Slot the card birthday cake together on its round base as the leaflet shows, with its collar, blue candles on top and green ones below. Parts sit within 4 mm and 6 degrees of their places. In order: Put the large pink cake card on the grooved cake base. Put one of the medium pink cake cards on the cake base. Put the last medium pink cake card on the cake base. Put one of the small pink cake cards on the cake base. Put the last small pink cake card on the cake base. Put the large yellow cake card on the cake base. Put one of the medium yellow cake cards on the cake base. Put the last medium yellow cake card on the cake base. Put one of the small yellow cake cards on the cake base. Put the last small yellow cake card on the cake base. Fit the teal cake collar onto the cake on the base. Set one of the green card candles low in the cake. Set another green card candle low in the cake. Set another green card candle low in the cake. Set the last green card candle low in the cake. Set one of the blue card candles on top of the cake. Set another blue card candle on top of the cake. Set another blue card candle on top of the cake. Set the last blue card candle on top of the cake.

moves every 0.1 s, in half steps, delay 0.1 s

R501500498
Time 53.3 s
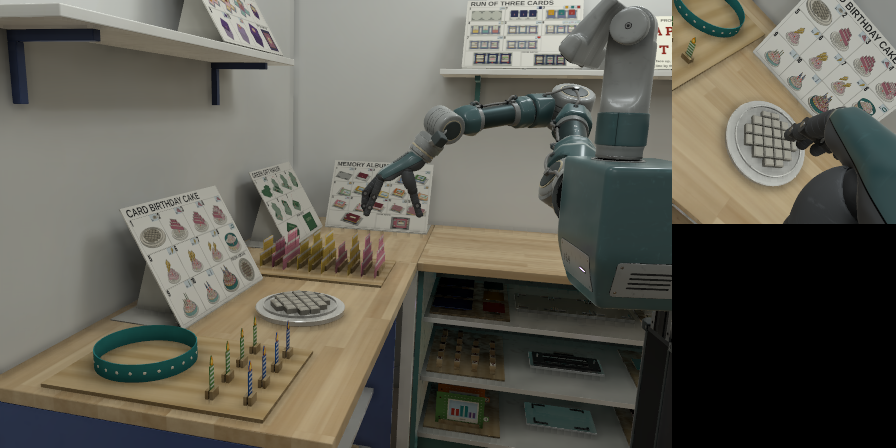C511 R534555574500600500400500507096t515488623i521606624m504606625r487607622l472604602e637496596

Rm500498500
Ri498500500m500481499r500489501l500498501
R501498496i496500500m500456485r500458494l502476507
Ri495500500m502445462r502437467l506446496
Rm502460457r503451448l507440468
Ri498500500m502484470l505463455
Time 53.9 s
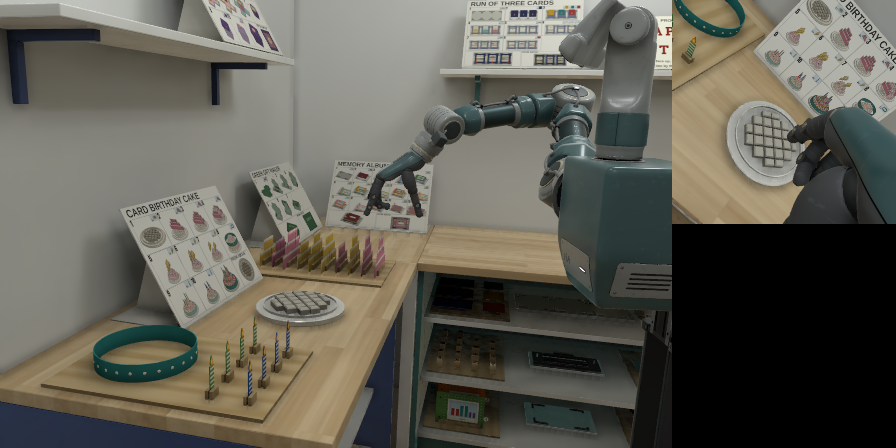C511 R534555574500600500400500507076t515488623i517605624m505552598r489549601l476561605e637496596

Rm501496487l501490465
Rm500499494l500500486
Rm500500496r500500495l500501494
Rm500500497 B501498499
B503494498
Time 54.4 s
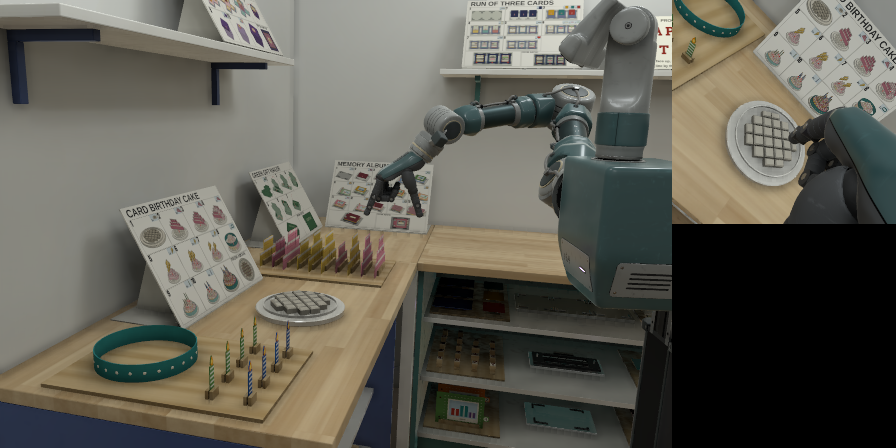C511 R534555574500600500400500507072t515488623i515605624m506544575r490540568l478539561e637496596

B505487496
B508480494
B511473492
B514467490
B516462488
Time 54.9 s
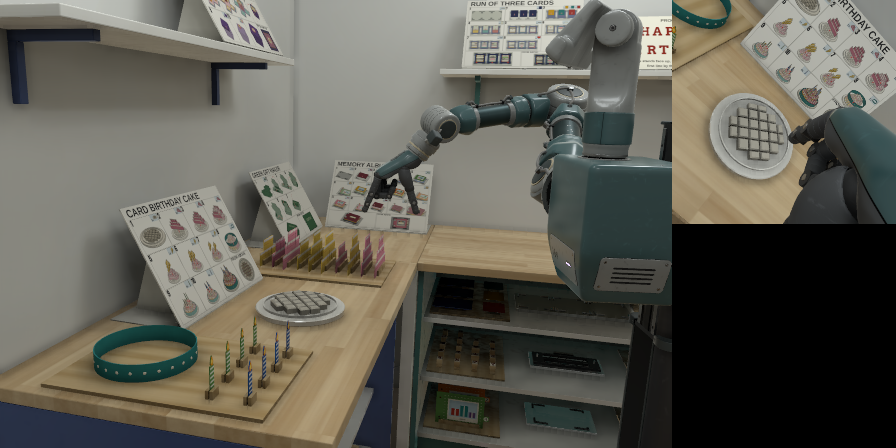C511 R533555585500600500400500509072t515488623i515606624m506543574r490540566l479539560e636496603

B518458486
B519455485
B520452485
B520449484
B521448483
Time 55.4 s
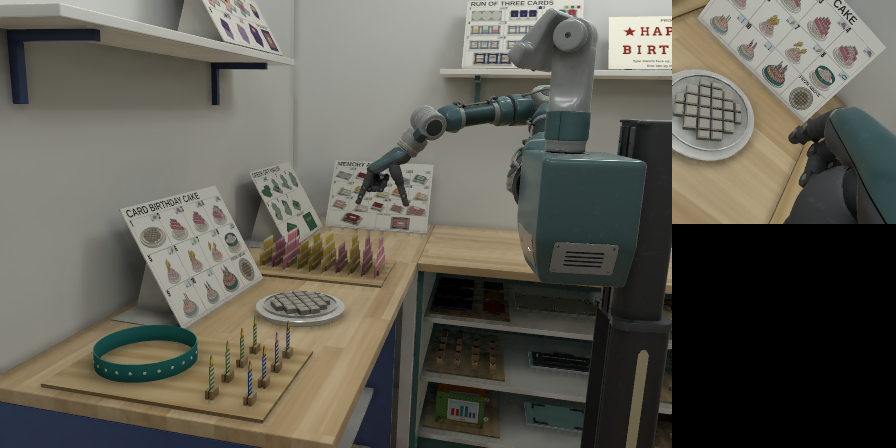C511 R530555613500600500401500514072t515488623i515606624m506543574r490540566l479539560e635496625

B522447483
B522448484
B521449484
B520452485
B519455485
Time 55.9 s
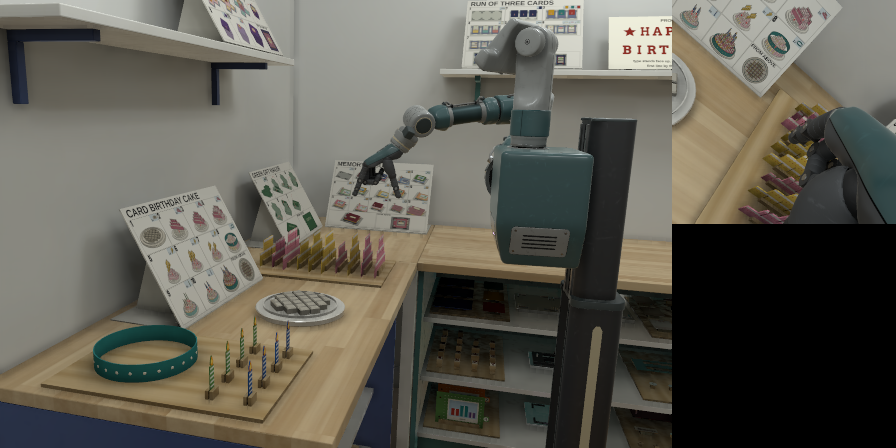C511 R529555646500600500402500520072t515488623i515606624m506543574r490540566l479539560e634496652

B517459487
B515463488
B513468490
B511474492
B509480494
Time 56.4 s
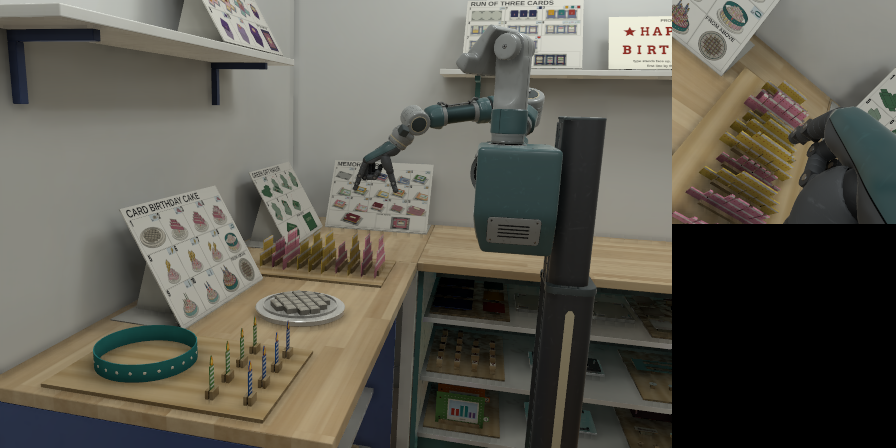C511 R530555670500600500403500524072t515488623i515606624m506543574r490540566l479539560e635496673

B506487496
B503493497
hold
hold
hold
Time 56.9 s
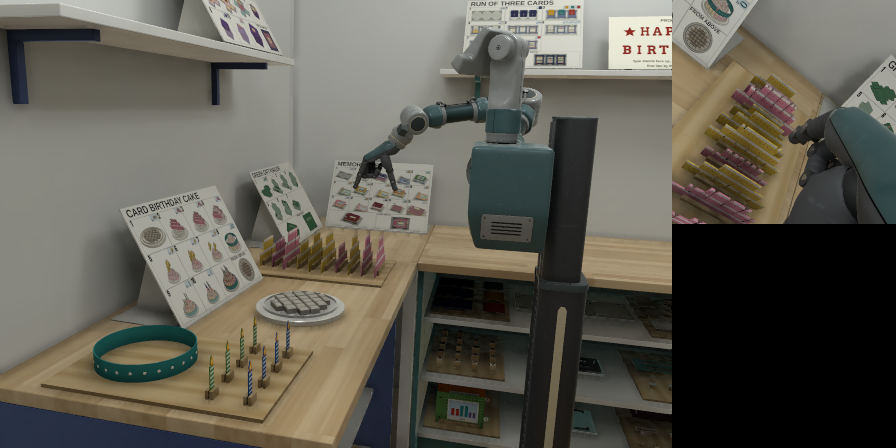C511 R530555676500600500403500525072t515488623i515606624m506543574r490540566l479539560e636496679

hold
hold
hold
R499498502499502502500
R498498508497504503500e504518507
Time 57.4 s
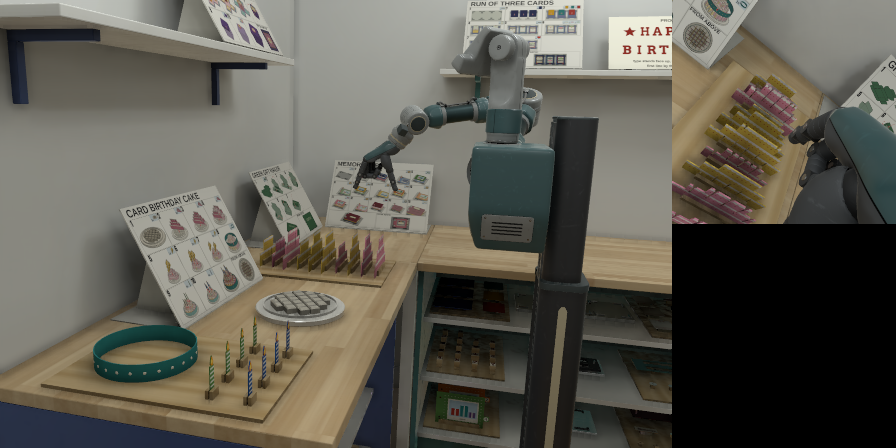C511 R530555676500600500403500525072t515488623i515606624m506543574r490540566l479539560e636496679

R493500517494506505500e507528512
R491502524491506508500e505540516
R487502529489508509500e505546518
R484504531489510509500e500554521
R477510533487510509500e492560525
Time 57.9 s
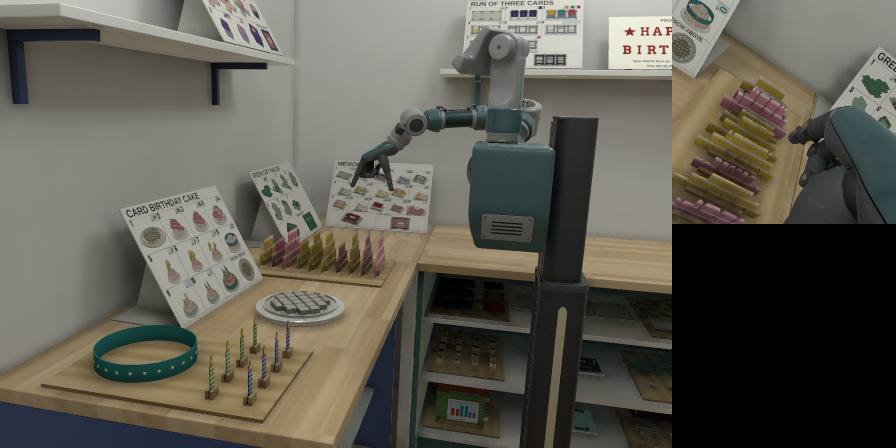C511 R528555682494600493405496531072t515488623i515606624m506543574r490540566l479539560e637504682

R473514534485510508500e486566527
R465518533484508510500e479568527
R458520529485506508500e468568528
R449522524486504506500e456566528
R441524515486502504500e446560527
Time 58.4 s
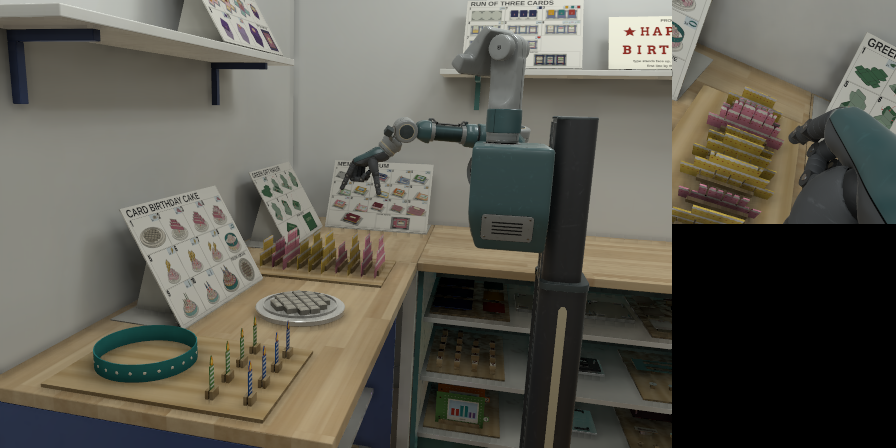C511 R519560690486597480408494538072t515488623i515606624m506543574r490540566l479539560e632521689

R433522509489500503500e436552526
R426518503491500501500
R421512497496498499500
R421506491499496498500
R418496488503494497500
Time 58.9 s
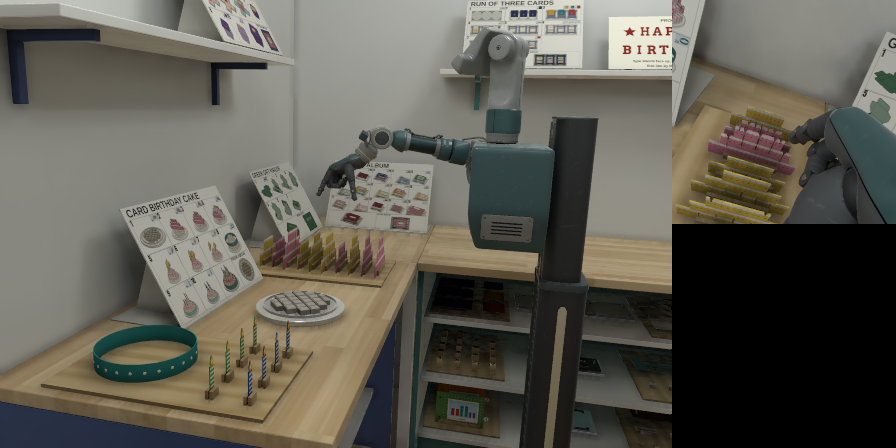C511 R500565692485595472407497537072t515488623i515606624m506543574r490540566l479539560e614534695

R421488486507494496500
R425478486512496495500e412490500
R431468487516496496500
R437458493520498498500
R445458496520498498500
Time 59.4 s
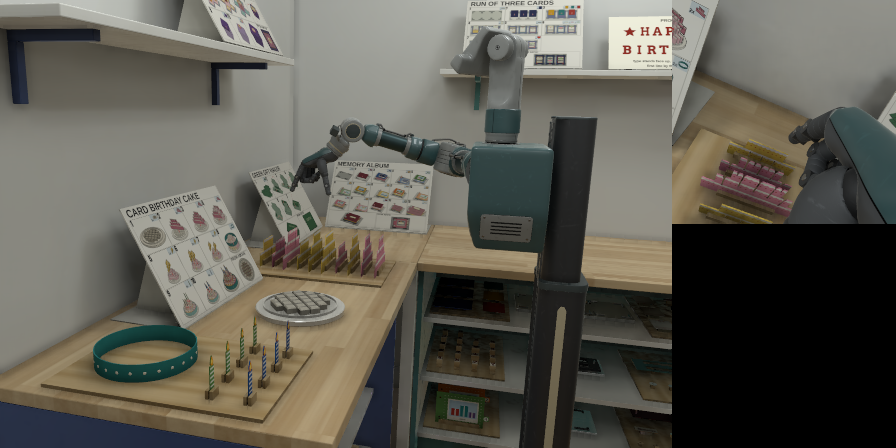C511 R481560690490597479406498533072t515488623i515606624m506543574r490540566l479539560e590536696

R452454500520500498500
R462450501520502498500
R470452501518502497500
R476456503517502499500
R482462503515502500500e508372488
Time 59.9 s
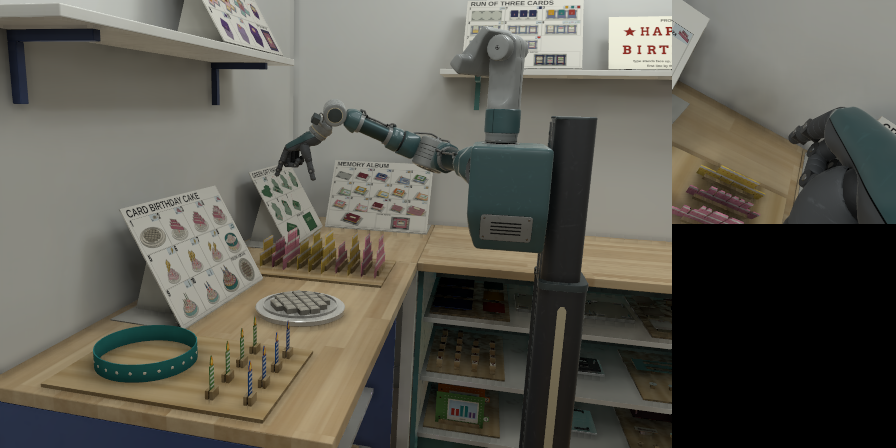C511 R470549691494600495406496533072t515488623i515606624m506543574r490540566l479539560e574532693

R489470503510504501500e523350486
R499472510508506500500
R505478518
hold
hold
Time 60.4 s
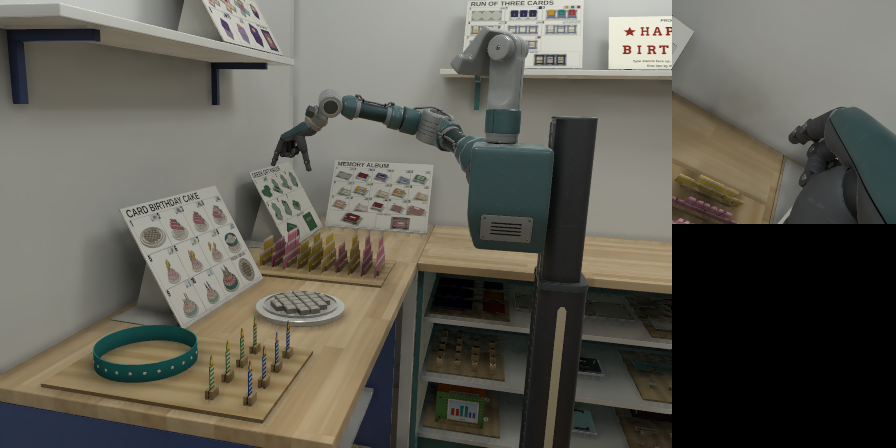C511 R467543693494600503406493534072t515488623i515606624m506543574r490540566l479539560e575512690

hold
hold
hold
hold
R504496493
hold
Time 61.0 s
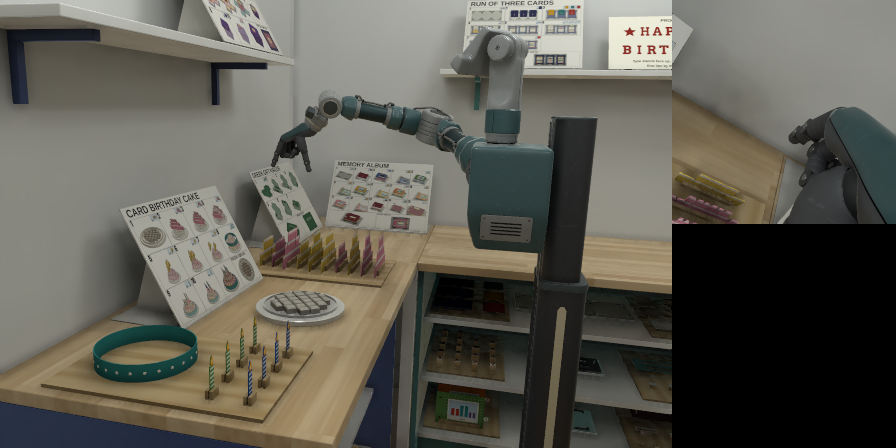C511 R467543693494600502406493534072t515488623i515606624m506543574r490540566l479539560e575512690

hold
R503498497
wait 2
R501502496
R501514496e500518500
R503532497e500536500
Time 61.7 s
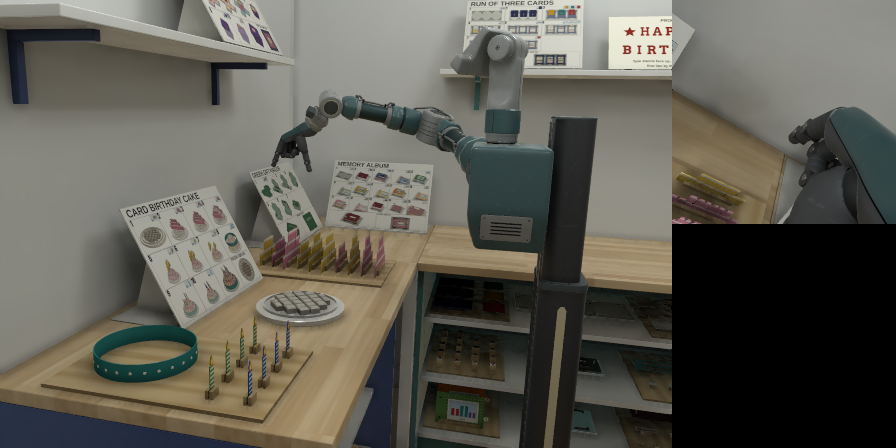C511 R467543692494600502406493534072t515488623i515606624m506543574r490540566l479539560e575512690

R502546499e500550500
R501554498e499554502
R501552496e499550502
R501544496e500544500
R503542497e500546500
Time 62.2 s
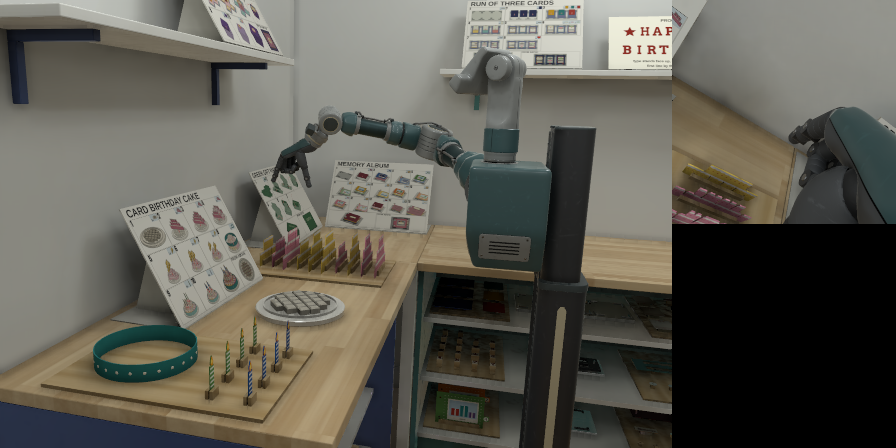C511 R467556692494600502406493534072t515488623i515606624m506543574r490540566l479539560e575523690

R503544497e500548500
R502546499e500548500
R501540498e498546499
R501528496e496540499
R501512496
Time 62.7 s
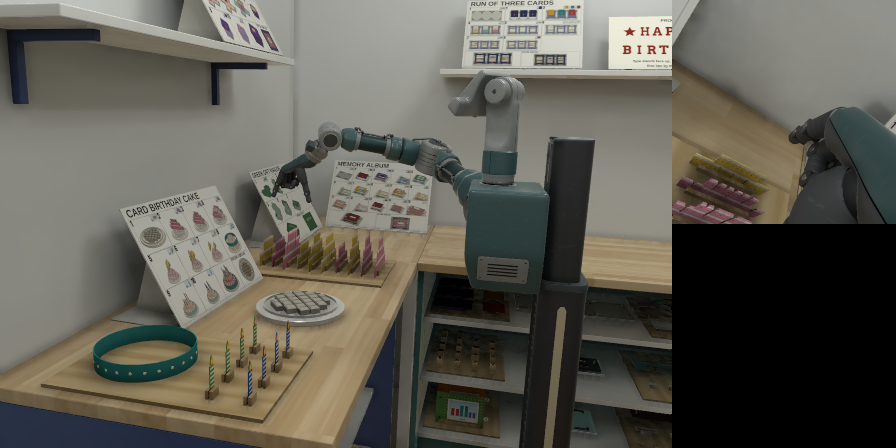C511 R468567692494600502406493534072t515488623i515606624m506543574r490540566l479539560e575535690

hold
hold
hold
hold
R503510497t500502501i500498501
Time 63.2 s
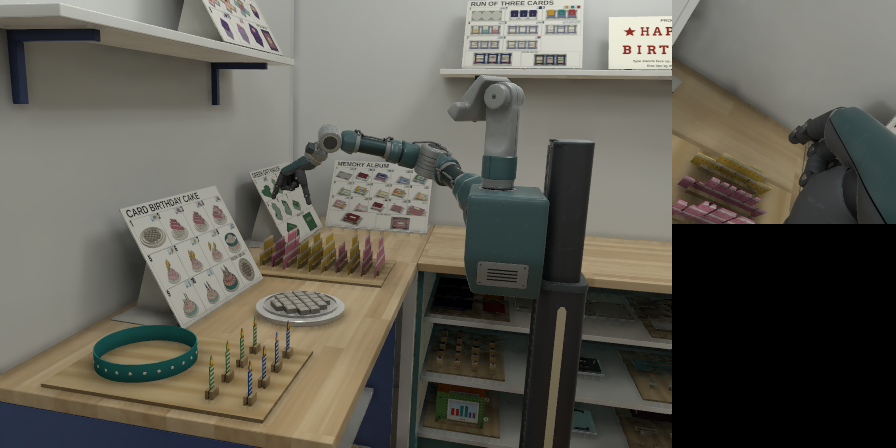C511 R467568692494600502406493534072t515488623i515606624m506543574r490540566l479539560e575537690

R503520497t500507502i500493502
R504540495t500512501i500488501
R504556495t500513500i500489500
R504568493t500509500i500492499
R506566495i499491499
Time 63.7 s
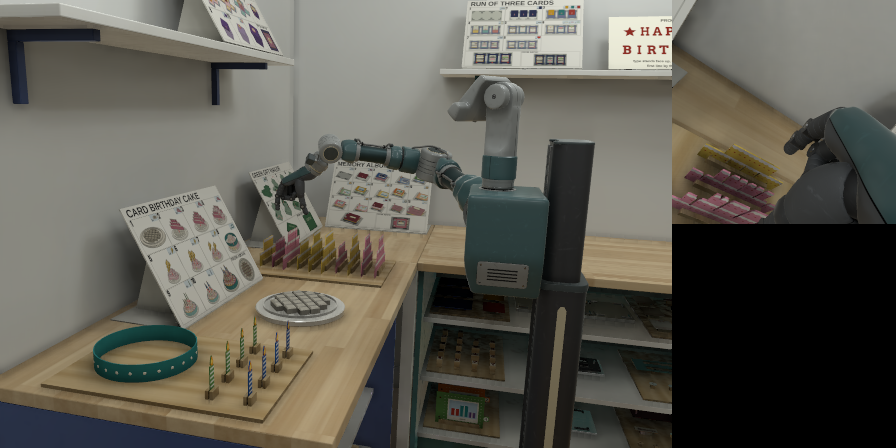C511 R468578692494600503406493534052t515500624i515591625m506543574r490540566l479539560e576540691

R504550495i499488500
R503530497499500502500t500502498i500487500
Rt500508499i500487500
R502502499t500510500i500488500
Rt500511500i500490500
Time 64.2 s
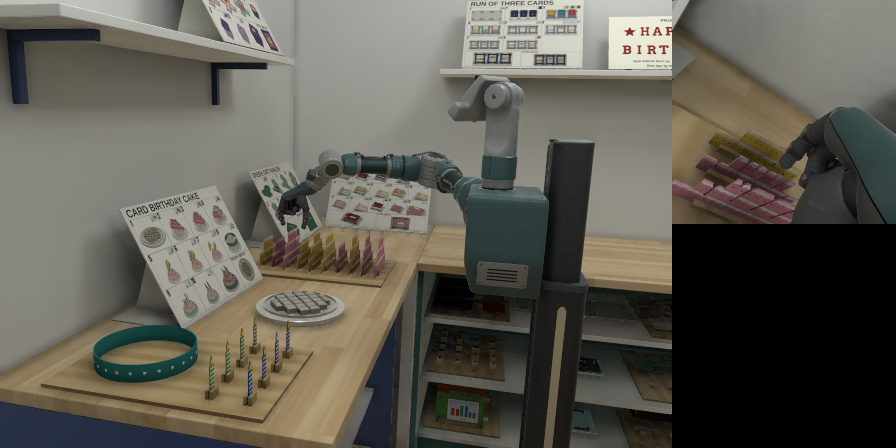C511 R468587691493600502406493534035t515509624i515573625m506543574r490540566l479539560e577544692

Rt500511500i500495500
Rt500510500i500497500
Rt500511500
R501500498t500503499i501493499
Rt501516496i503481494m500500497r500500498l500500498
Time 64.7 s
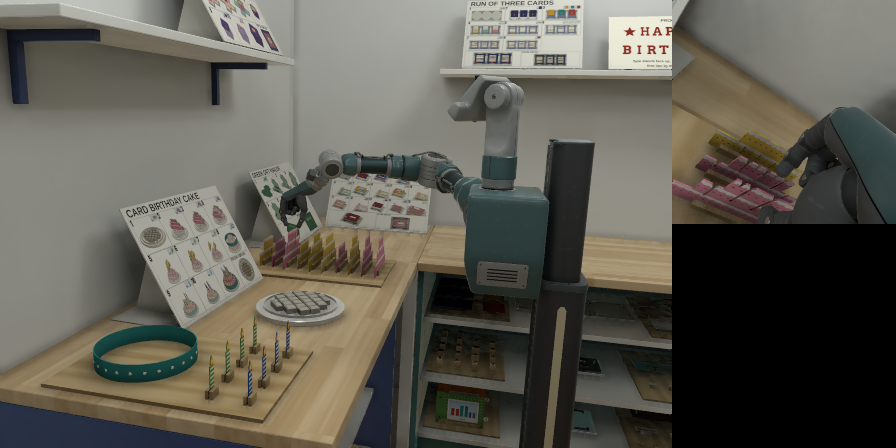C511 R468587691493600502406493534015t515525625i515566625m506543574r490540566l479539560e577544692

Rt500503500i500501500m500501500r500501500l501500500
R501498498t501510498i501495498m500500499r500500499l500500499
Rt499496502i498511503m500500502r500500501l500500501
hold
R503504497m500500501
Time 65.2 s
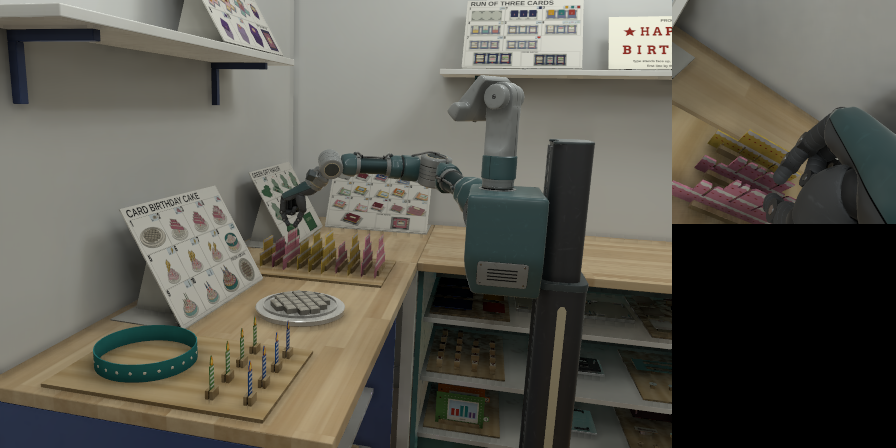C511 R468587692493600502406493534005t515532624i516561624m506544574r490540566l479539559e577544692

R504514495501500498500
R502524494t500499500e496502499
R502528494e498502499
R501520496
hold
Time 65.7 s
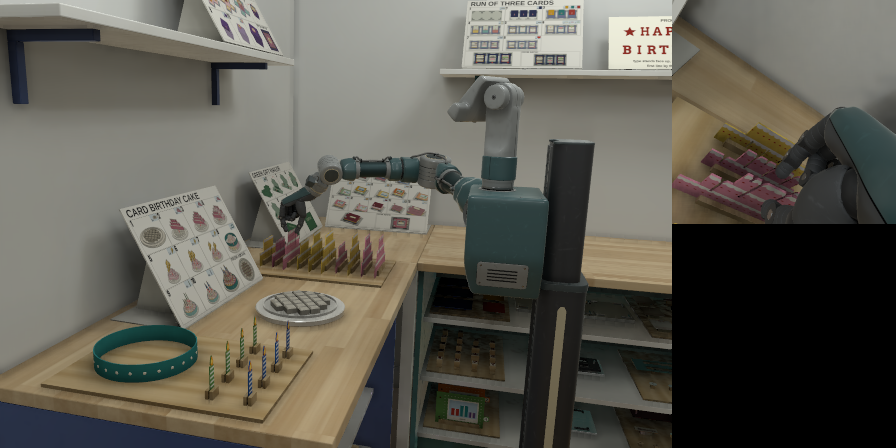C511 R468592691494600502406494534011t515529624i515565625m506544575r490540566l479539560e577545692

hold
hold
Rt500505500i500495500
hold
Rt500505500i500494500
Rt500505500i501494500
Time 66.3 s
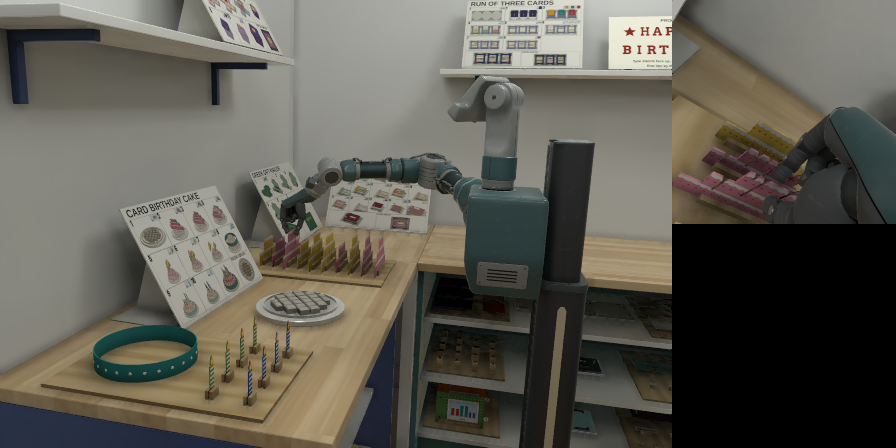C511 R468593691494600502406494534005t515533624i515561626m506544574r490540566l479539560e577545692

Rt500504500i501494500
Rt500505500i501494500
Rt500505500i501494500
Rt500505500
Rt500501499
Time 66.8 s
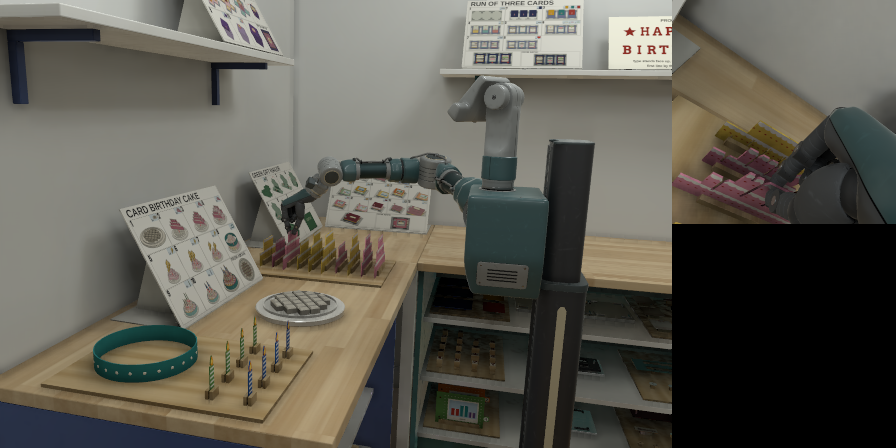C511 R468593691494600502406494534000t515539625i517553626m506544574r490540566l479539560e577545692

Rt501505498i501495498m500500498r500500498l500500499
R501494496m500500497r500500497l501500497
R501482496t500507498i500496499m500500497
R503460497m500500497r500500497l501500497
R502436499
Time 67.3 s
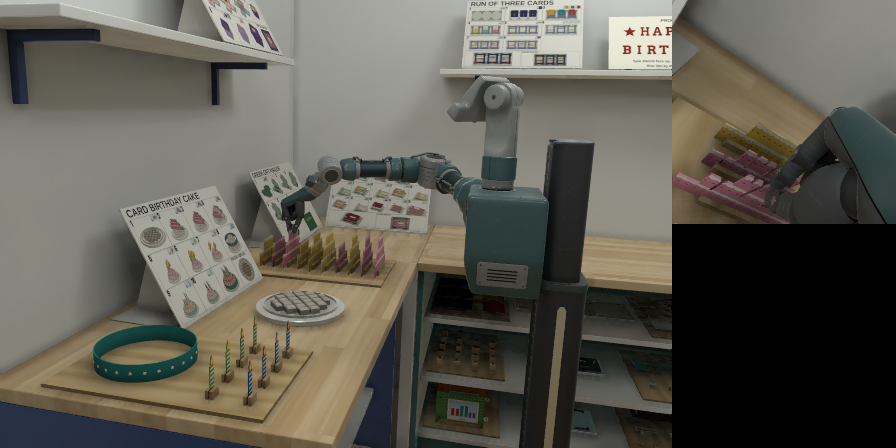C511 R468591691494600502406494534000t515538625i517551625m506544571r490540563l479539557e577545692

R501418498
R501410498t502507499m500500498r499501499l500501499
R502410486e493468489
R505416468502496501500e493468489
R510440440502490501500e498476493
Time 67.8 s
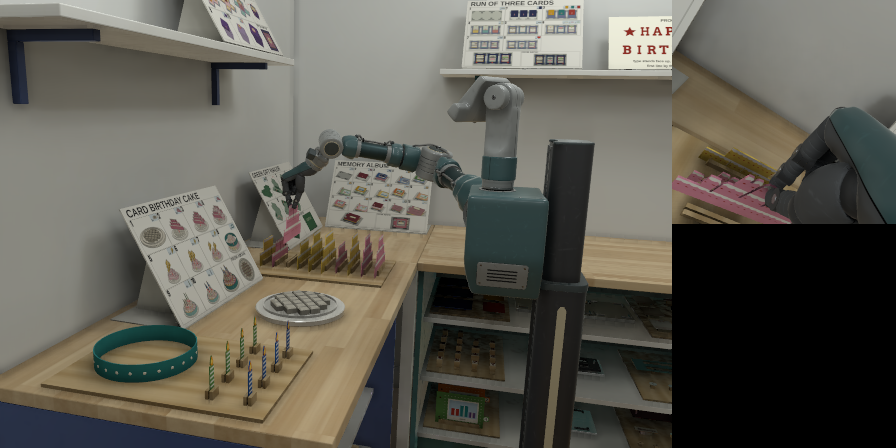C511 R468570690494600502406493534000t515539625i517552626m506544568r490541561l479540555e576539691

R514476412502484501500e503486497
R519506397502482499500
R518518393501482498500
R518518393500482500500
R519520391500480500500
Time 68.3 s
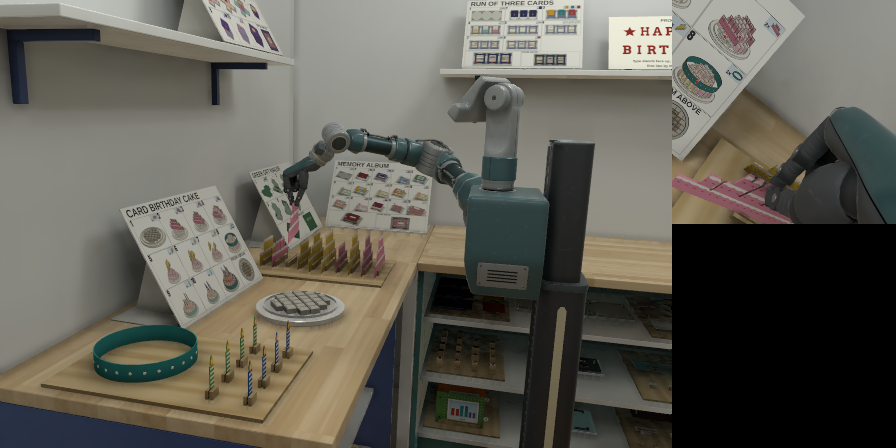C511 R472567667494600503402493521000t515539625i517552626m506544568r490541561l479540555e576535690

R519518391502480501500e485492493
R517518390502480501500e480488490
R518516393500482500500e475488486
R518518393500482500500e469492484
R518518393500482500500e464490481
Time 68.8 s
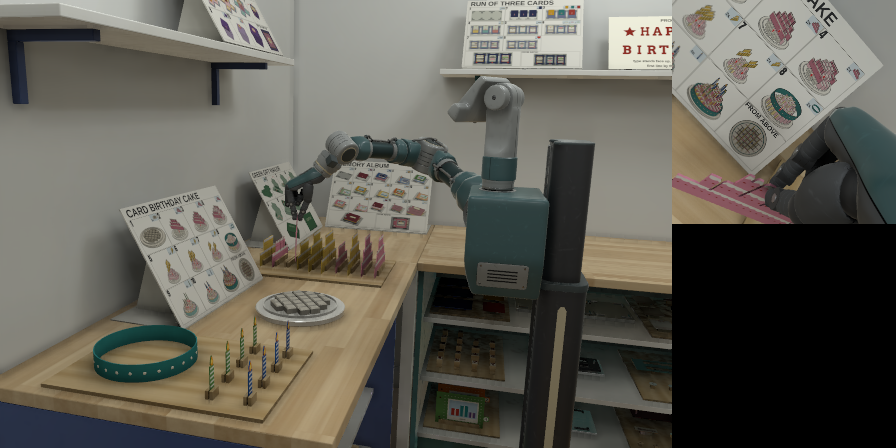C511 R476572640493600503400493504000t515539625i517552626m506544568r490541561l479540555e571533687

R519518391502480501500e459488477
R518518393502480501500e458488475
R518518393500482500500e453488469
R518520393501482498500e448488463
R518518393500480500500e446490458
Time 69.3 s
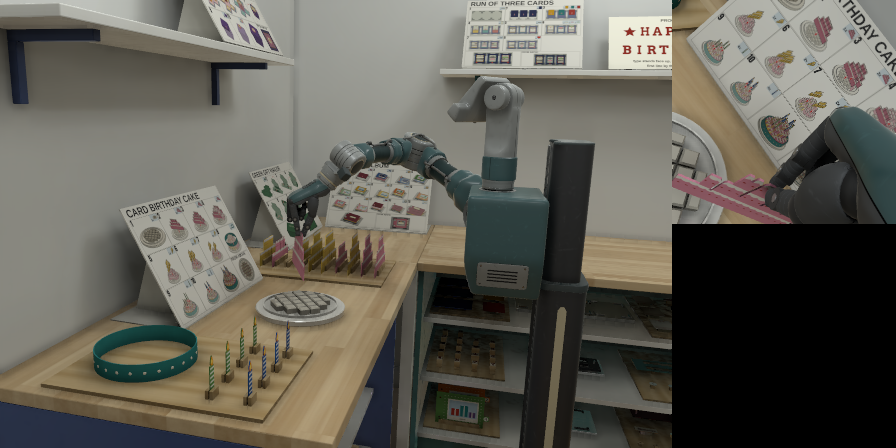C511 R480577612492600503401492487000t515539625i517552626m506544568r490541561l479540555e560530681

R517518396502482501500e448490459
R516518405502484501500e450492458
R514520427500488500500e462498467
R508522459500492500500
R504520487
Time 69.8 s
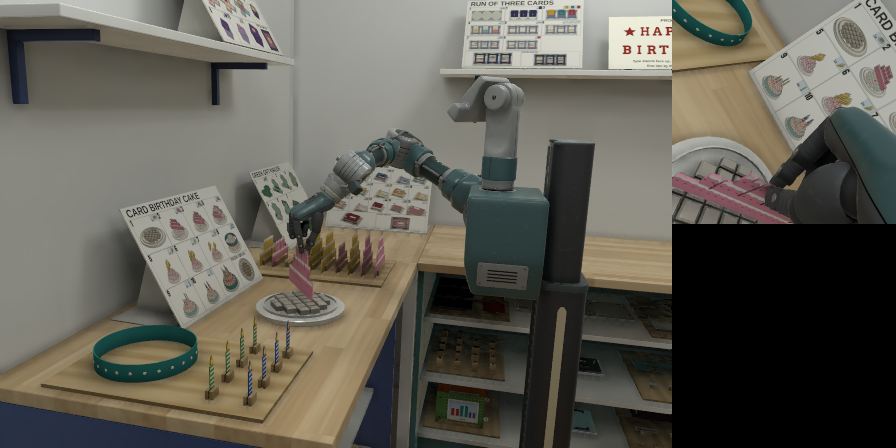C511 R483582590492600503404493474000t515539625i517552626m506544568r490541561l479540555e547527670

hold
hold
hold
hold
R499502498499500498500
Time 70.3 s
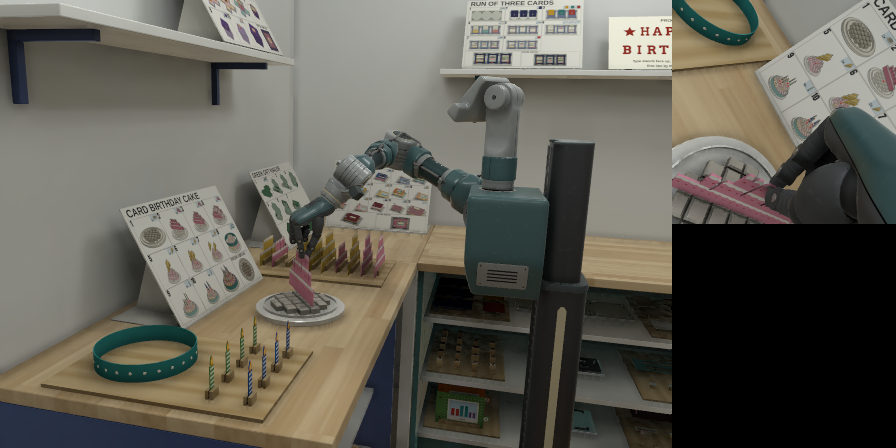C511 R483584589492600503404493473000t515539625i517552626m506544568r490541561l479540555e546528669

R497504497
R497506495497500495500t501507498
R497506495498500493500
R497508495
R499508498499500498500
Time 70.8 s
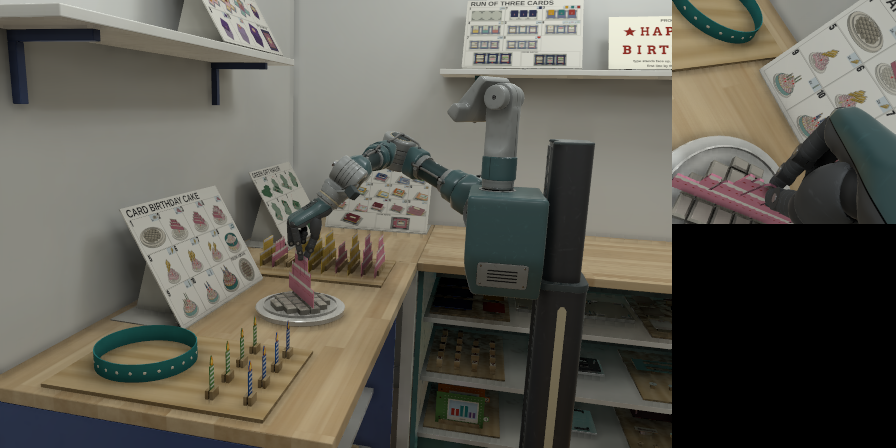C511 R482586589496600501404496473000t515539625i517552626m506544568r490541561l479540555e545529669

R501510498
R501510498
R501510496
R503510497
R502510499
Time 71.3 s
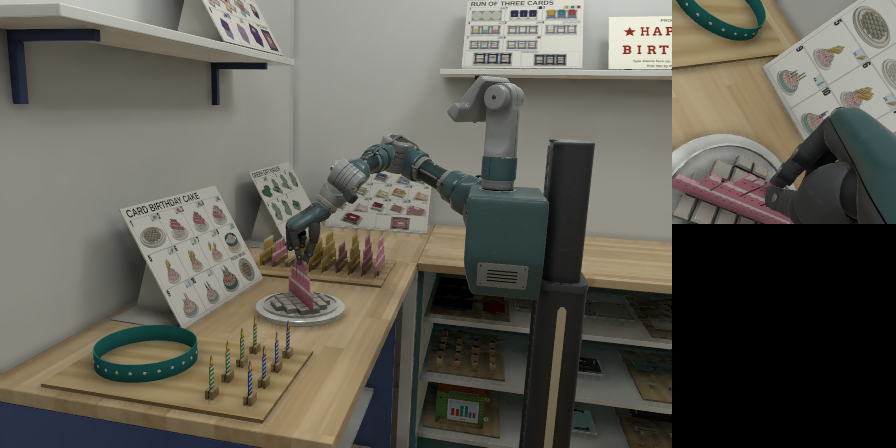C511 R482588588496600501404497473000t515539625i517552626m506544568r490541561l479540555e544530669

R501510498
R501508498
R501508498
hold
hold
